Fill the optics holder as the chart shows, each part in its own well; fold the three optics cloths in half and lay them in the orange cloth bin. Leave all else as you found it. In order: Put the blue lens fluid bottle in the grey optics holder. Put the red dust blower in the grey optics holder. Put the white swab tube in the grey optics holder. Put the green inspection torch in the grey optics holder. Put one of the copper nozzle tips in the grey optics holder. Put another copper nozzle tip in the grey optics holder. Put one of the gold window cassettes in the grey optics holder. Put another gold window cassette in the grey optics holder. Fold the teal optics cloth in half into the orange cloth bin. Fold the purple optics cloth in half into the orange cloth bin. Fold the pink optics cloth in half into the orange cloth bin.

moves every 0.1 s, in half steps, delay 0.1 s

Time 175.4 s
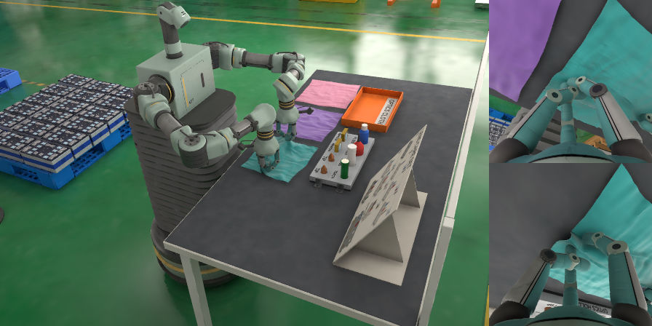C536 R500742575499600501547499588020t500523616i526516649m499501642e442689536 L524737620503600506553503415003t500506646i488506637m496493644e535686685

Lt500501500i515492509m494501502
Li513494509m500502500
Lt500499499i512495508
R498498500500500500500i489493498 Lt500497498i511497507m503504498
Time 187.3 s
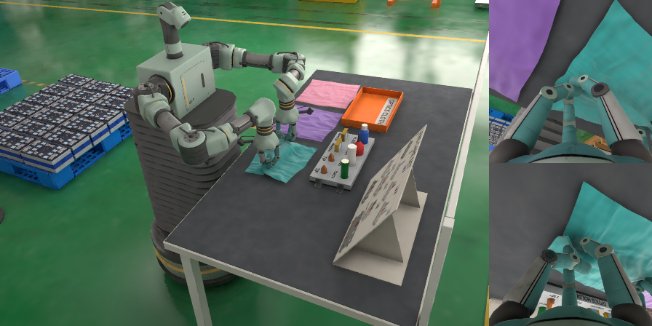C536 R500737575499600500547500588010t500524612i510506647m496498643e442685536 L524737620503600506553504415003t500506646i488505636m492493646e535686685

Lt500481487i489508491m523516481
Rt500500502 Lm520515483
Li496506495
Li500503499
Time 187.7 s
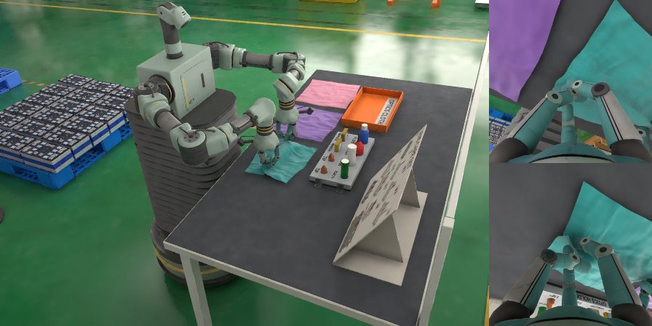C536 R500737575499600500547500588010t500523614i510506647m496498643e442685536 L524737620503600506553504415007t500501644i478510629m498491644e535686685

Rt500500499 Lt500505499i506499502m495504500
Rt500500498 Lt500509501m491502500
Lt500509502i506497502
Lt500509501i506497502m492498501
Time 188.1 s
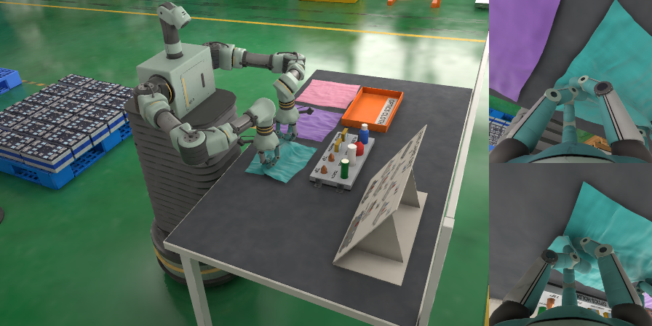C536 R500737575499600500547500588010t500524612i510506647m496498643e442685536 L524737620503600506553504415010t500509645i483510631m491494643e535686685

Lt500509501i506497502m491496502
Lt500509500i505497501m491495502
Rt500500501 Lt500509500i503498499m491495502
Rt500500502 Lt500509499i500500497m491495501
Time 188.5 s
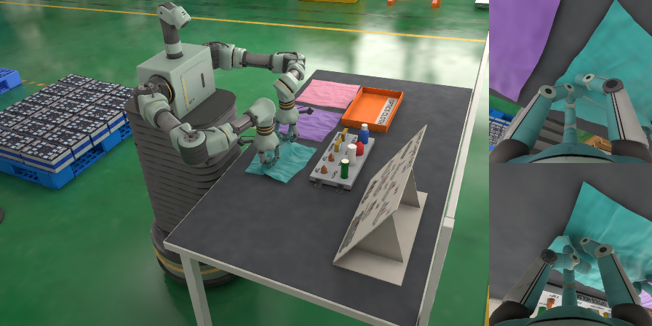C536 R500737575499600500547500588010t500524612i510506647m496498643e442685536 L524737620503600506553504415020t500519645i489507631m482489645e535686685

Lt500513501i499501496m491495501
Lt500515502i498501496m491495501
Rt500500499 Lt500516502i498501496m490495501
Rt500500498 Li498501496m490495501
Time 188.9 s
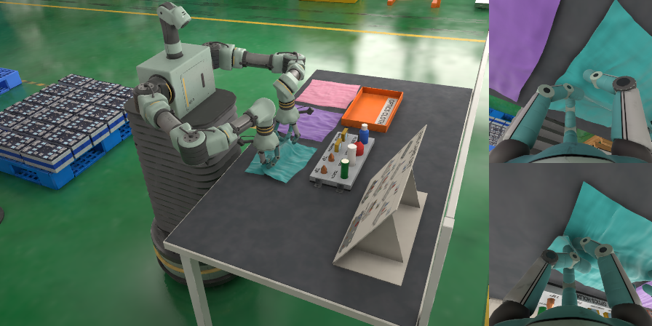C536 R500737575499600500547500588010t500524613i510506647m496498643e442685536 L524737620503600506553504415040t500536647i487508627m471483646e535686685

Li499501496m493496500
Li499500496
Li499500496
Rt500500501 Li499500496
Li499501495
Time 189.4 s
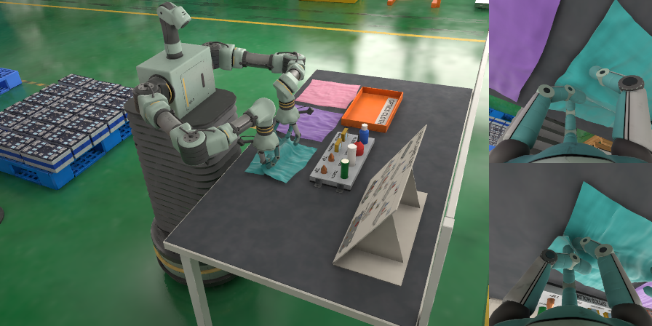C536 R500737575499600500547500588010t500524612i510506647m496498643e442685536 L524737620503600506553504415050t500541647i485508621m465480647e535686685

Rt500500502 Lt500499499i499501495
L498496502t500497498i499501495
Lt500496498i499500495
Rt500500498 Lt500496498i499500495
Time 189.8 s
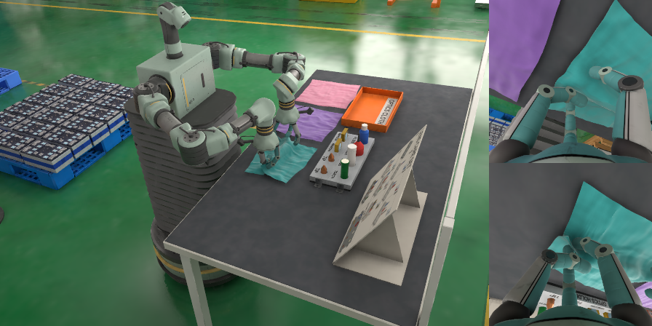C536 R500737575499600500547500588010t500523614i510506647m496498643e442685536 L524737620503600506553504415050t500540646i484509615m465479647e535686685

Lt500496498i500500496
Lt500497498i500500497
Lt500498498
Lt500498498
Rt500500501 Lt500498498
Lt500498498
Rt500500502 Lt500498498
Lt500498498
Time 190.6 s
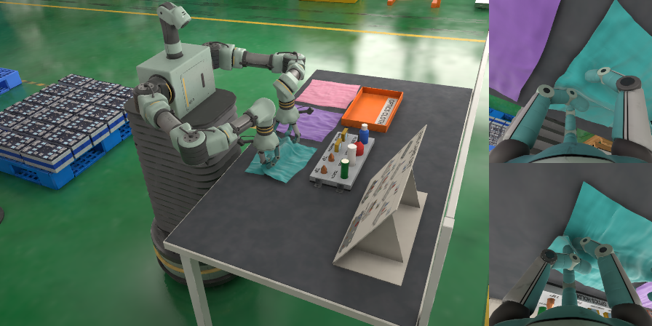C536 R500737575499600500547500588010t500524612i510506647m496498643e442685536 L524737620503600506553503415046t500533641i483509610m465479647e535686685

Lt500498498
Rt500500499 L500500502
Rt500500498 L500500502498500500500
L500502502496500502500
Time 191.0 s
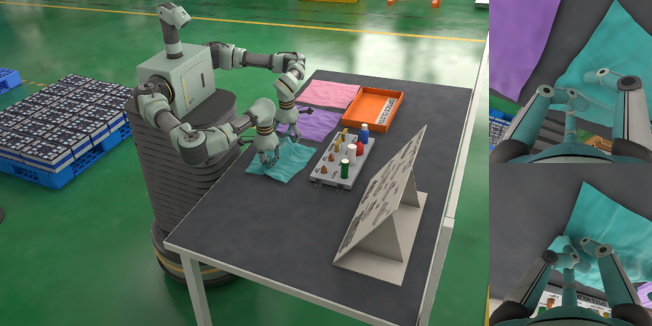C536 R500737575499600500547500588010t500524613i510506647m496498643e442685536 L524737620503600506553503415044t500531638i483509610m465479647e535686685

L500502502
L500504502494500502500
L500504502494500502500
Rt500500501 L500506502494500502500
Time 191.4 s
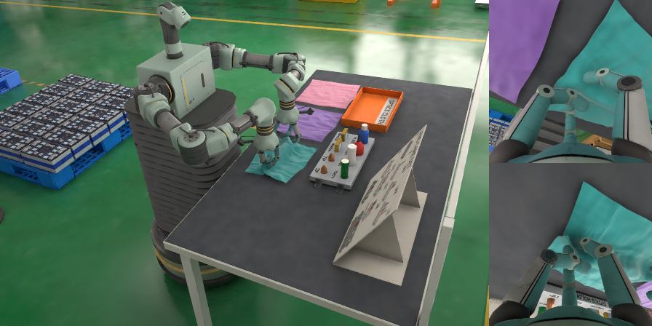C536 R500737575499600500547500588010t500524612i510506647m496498643e442685536 L525738620502600503553502415044t500530638i483509610m465479647e535688687

Rt500500502 L498506502494500504500
L498506502
L498506502496500502500
Rt500500499 L500508502
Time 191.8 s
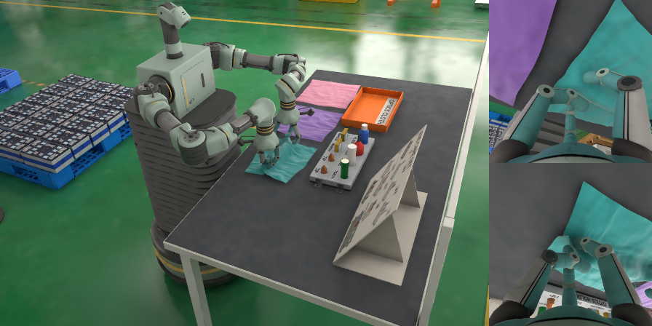C536 R500737575499600500547500588010t500524614i510506647m496498643e442685536 L524739620500600501553500415044t500530638i483509610m465479647e535690688

Rt500500498 L500508502
L500508502
L498508502
L498506502
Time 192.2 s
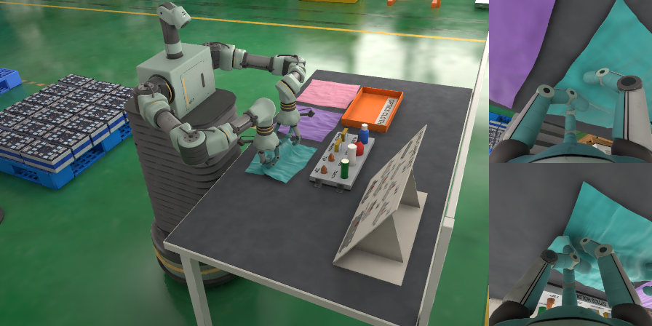C536 R500737575499600500547500588010t500524612i510506647m496498643e442685536 L525741620500600500553500415044t500530638i483509610m465479647e535691689

L498504500
Rt500500501
Rt500500502
L498498502
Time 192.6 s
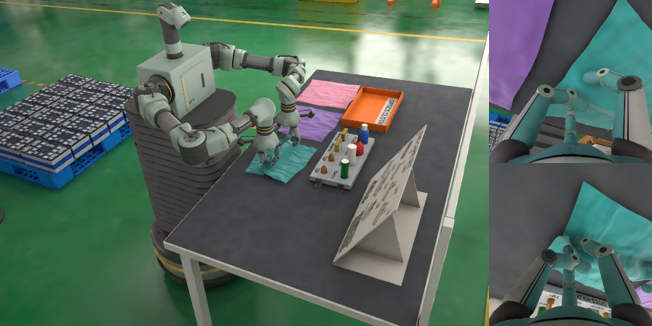C536 R500737575499600500547500588010t500524613i510506647m496498643e442685536 L525742620500600500553500415044t500530638i483509610m465479647e535692688

hold
Rt500500499
Rt500500498
hold
Lt500504502i502499504
L498492502t500532508i538478533
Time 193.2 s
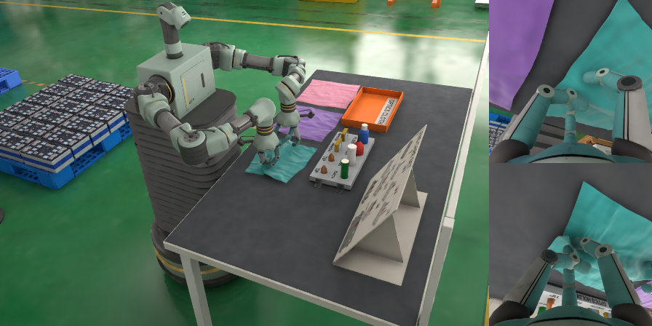C536 R500737575499600500547500588010t500524612i510506647m496498643e442685536 L524742620500600500553500415044t500531639i484509611m465479647e535692689

L498482502t500529508i552470536
Rt500500501 L498472500t500523505
Rt500500502 L498464500t500509500
L498462500t500505500
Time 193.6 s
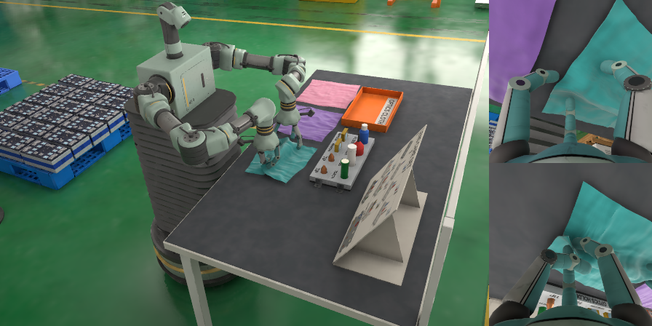C536 R500737575499600500547500588010t500524613i510506647m496498643e442685536 L524739620500600500553500415076t500561647i532481646m465479647e535690688

L500466502t500502499
Rt500500499 L500474502500490500500t500492499
Rt500500498 L498486502500474500500t500484500
L498492502500452500500t500484500
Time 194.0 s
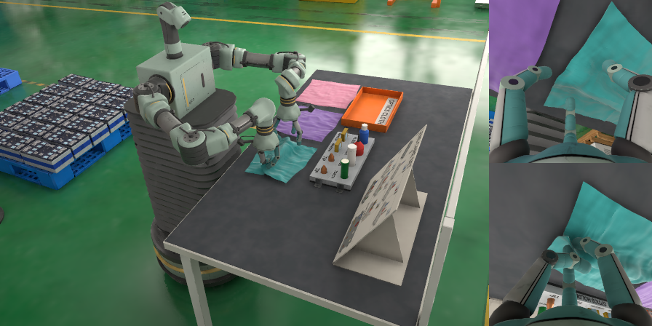C536 R500737575499600500547500588010t500524613i510506647m496498643e442685536 L525735620500600500555500416078t500558646i535479646m465479647e536687688

L498496502500432500500t500487500
L498496502498414500500t500498500i496503500m504502500e498510496
Rt500499501 L498498502498400500500t500492499i487508497m514508497e500502500
L498498502498390500500t500498500i498501500m502502500e500500500
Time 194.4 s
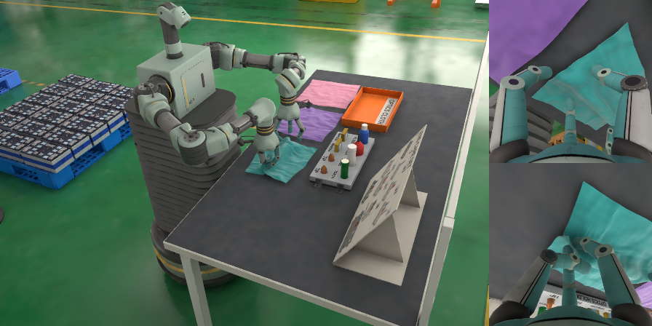C536 R500737575499600500547500588010t500523612i510506647m496498643e442685536 L524734620500600500585500447062t500545646i532482646m468482646e535688688

Rt500500502 L500498502500384500500t500489499i493504498m507504498e500500500
Rt500500502 L498498502500380502500t500500501i508495501m492495501e500498500
L498498502500378500500
Rt500500498 L498498500500378500500e498504494
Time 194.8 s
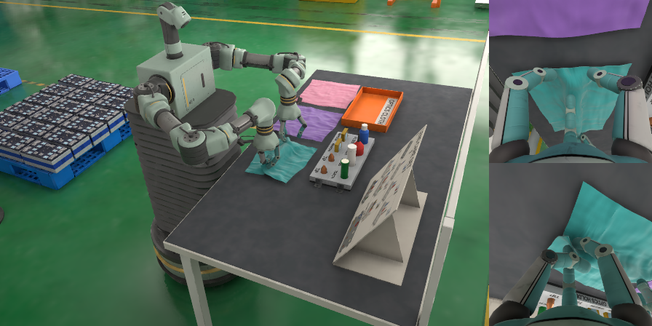C536 R500737575499600500547500588010t500523614i510506647m496498643e442685536 L525734620500600500600500508060t500540647i532481646m468481646e535688688

Rt500500497 L498498500500380500500t500501500i503498501e498506494
L498498500500386500500e500500500
L500496502500394500500
L500496502500408500500e500500500
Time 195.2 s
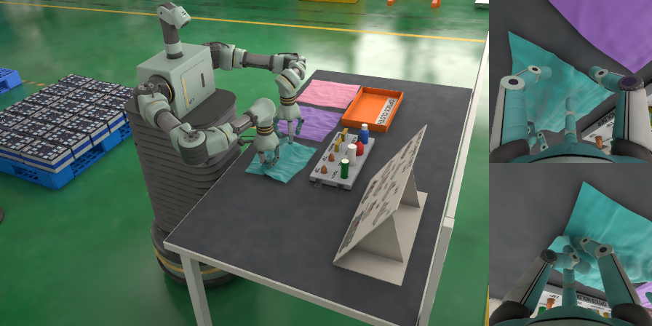C536 R500737575499600500547500588010t500523611i510506647m496498643e442685536 L524734620500600500580500560066t500541647i535479647m465479646e535689688

Rt500500501 L498496502498424500500
L498498502498446500500
Rt500500502 L498498502500468500500
Rt500500502
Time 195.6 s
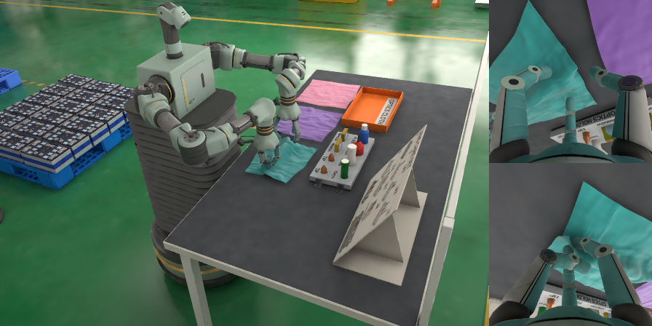C536 R500737575499600500547500588010t500523612i510506647m496498643e442685536 L525734620500600500549500587066t500541647i535479647m465479646e535689688

hold
Rt500500499
Rt500500498
Rt500500498
hold
Lt500497500
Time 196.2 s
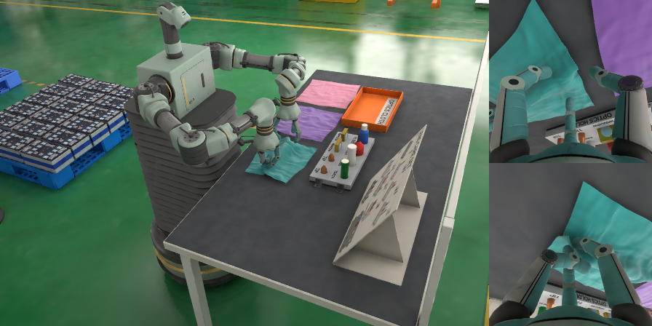C536 R500737575499600500547500588010t500523612i510506647m496498643e442685536 L525734620500600500547500588066t500541647i535479647m465479646e535689688

Rt500500501 Lt500489502
Lt500486501
Rt500500502 Lt500478494
Rt500500502 Lt500474488
Rt500500501 Lt500475487
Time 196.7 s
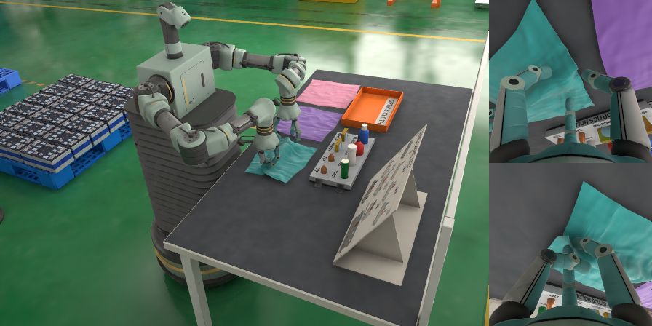C536 R500737575499600500547500588010t500523613i510506647m496498643e442685536 L524734620500600500547500588056t500526647i535479647m465479646e535689688

Rt500500498 Lt500481490
Lt500484491
Lt500486491
Lt500486491
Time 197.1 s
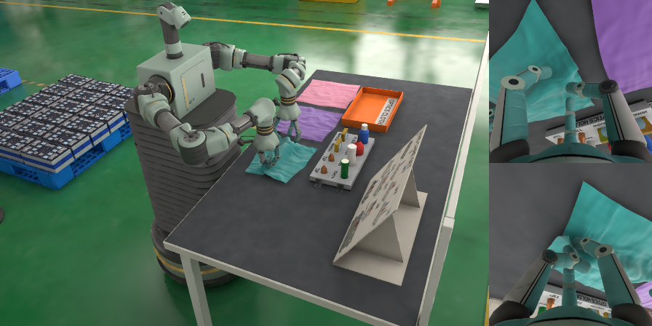C536 R500737575499600500547500588010t500523612i510506647m496498643e442685536 L524734620500600500547500588041t500496631i535479647m465479646e535689688

Lt500487491
Lt500487486
Rt500500501 Lt500490489
Rt500500502 Lt500495493
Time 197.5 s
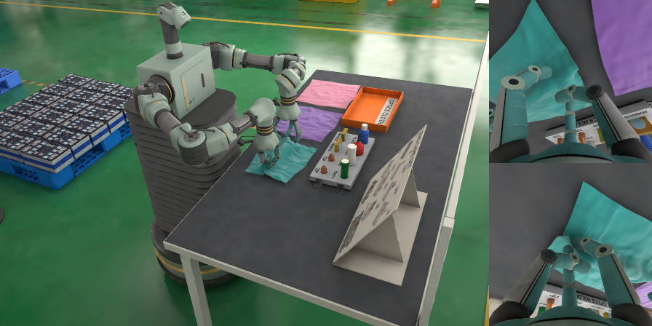C536 R500737575499600500547500588010t500523612i510506647m496498643e442685536 L524734620500600500547500588053t500479618i535479647m465479646e535689688

Lt500499496
Lt500500497
Rt500500499 Lt500500497
Rt500500498 L498500500t500499496
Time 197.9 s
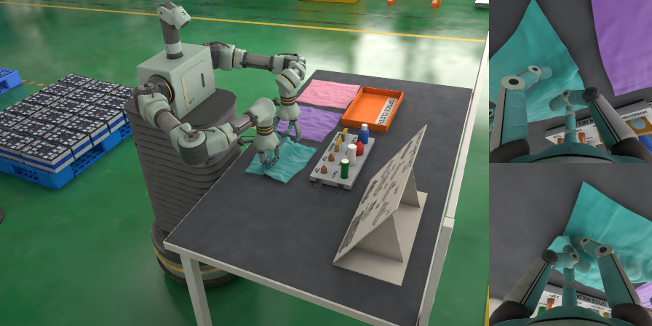C536 R500737575499600500547500588010t500523613i510506647m496498643e442685536 L524734620500600500547500588055t500476611i535479647m465479646e535689688

Rt500500498 L498504500t500499496
L498510500t500499496
L498514502
Rt500500501 L498516502t500500499
L500518502
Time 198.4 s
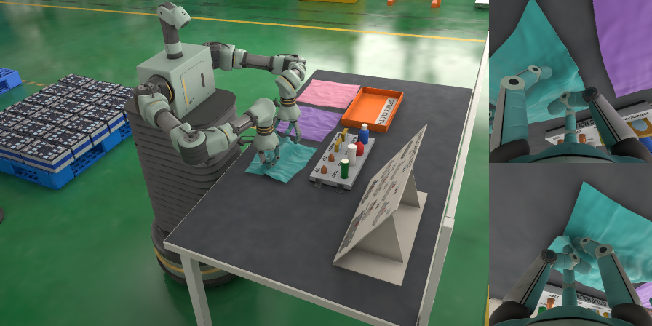C536 R500737575499600500547500588010t500523611i510506647m496498643e442685536 L524736620500600500547500588055t500475606i535479647m465479646e535691688

Rt500500502 L500518502t500500501
Rt500500502 L500518502t500500502
L498516502
Rt500500499 L498514502t500500502
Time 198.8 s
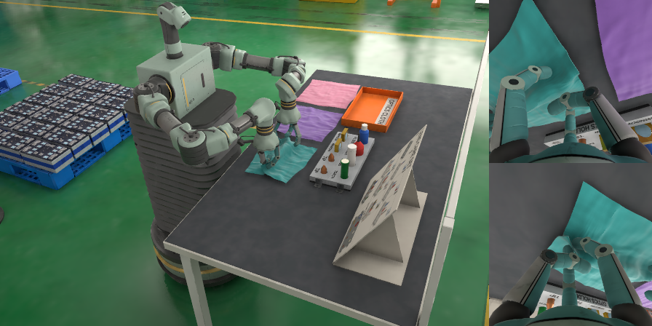C536 R500737575499600500547500588010t500523614i510506647m496498643e442685536 L525739620500600500547500588055t500475608i535479647m465479646e535693688

Rt500500498 L498510502t500500503
Rt500500498 L498508502
hold
hold
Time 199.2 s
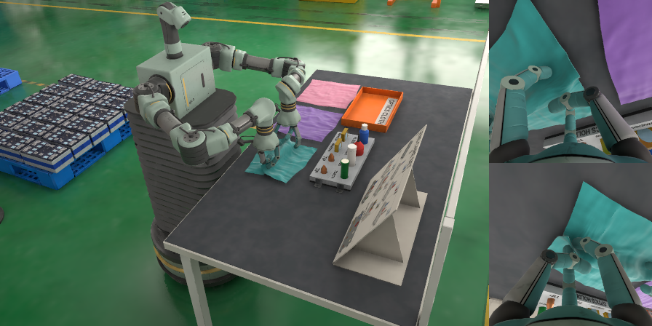C536 R500737575499600500547500588010t500523612i510506647m496498643e442685536 L524741620500600500547500588055t500475611i535479647m465479646e535694688

hold
Rt500500501
Rt500500502
hold
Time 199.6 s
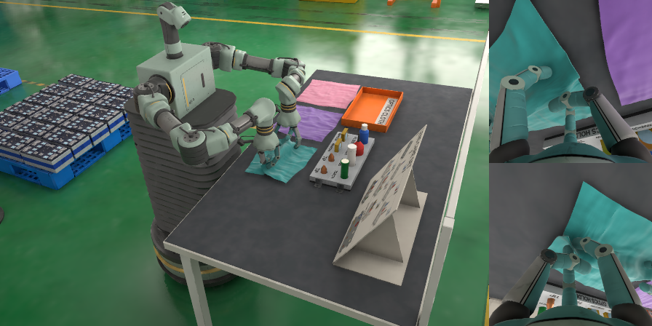C536 R500737575499600500547500588010t500523612i510506647m496498643e442685536 L524742620500600500547500588055t500475611i535479647m465479646e534694688

hold
Rt500500499
Rt500500498 L500500500
hold
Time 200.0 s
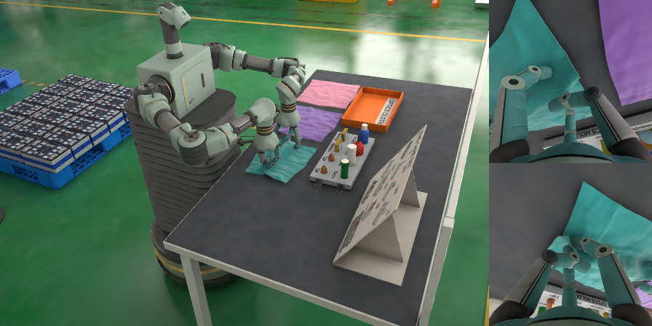C536 R500737575499600500547500588010t500523613i510506647m496498643e442685536 L525742620500600500547500588055t500475611i535479647m465479646e534694688

hold
L498502502
Rt500500501 L498502502
L498504502
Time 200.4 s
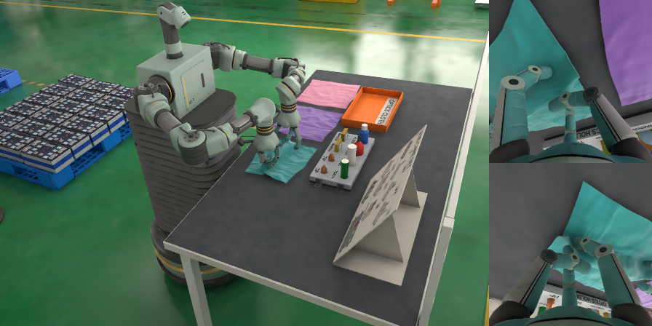C536 R500737575499600500547500588010t500523612i510506647m496498643e442685536 L525742620500600500547500588055t500475611i535479647m465479646e534695688

Rt500500502 L498504502
L498504502
L498504502
Rt500500498
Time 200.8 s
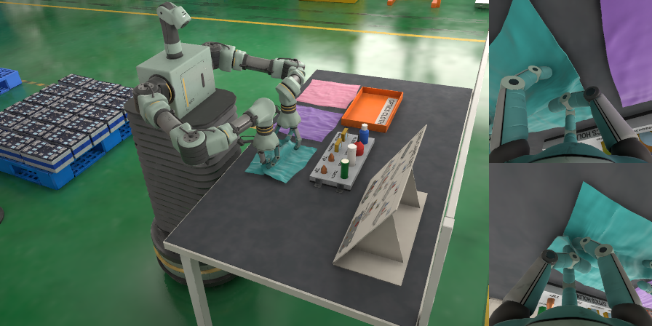C536 R500737575499600500547500588010t500523614i510506647m496498643e442685536 L524743620500600500547500588055t500475611i535479646m465479646e534695688

L500502502
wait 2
L498500502
Rt500500501
hold
Rt500500502
